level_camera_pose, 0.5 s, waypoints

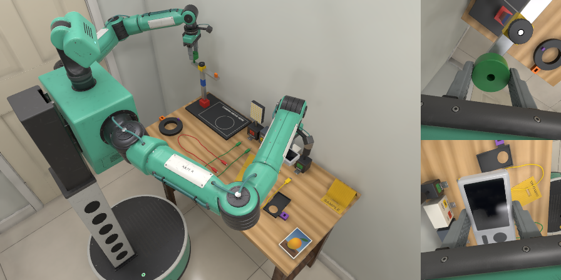R 229 852 727, 0 100 0, -75 0 -66, 57. L -122 843 1393, 0 100 0, -38 0 -93, 49. Base. Camera 1158, -3 73 68, 100 4 0
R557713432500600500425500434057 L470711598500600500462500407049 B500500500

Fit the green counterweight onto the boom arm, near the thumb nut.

R557713432500600500425500434047 L470713598500600500462500407039
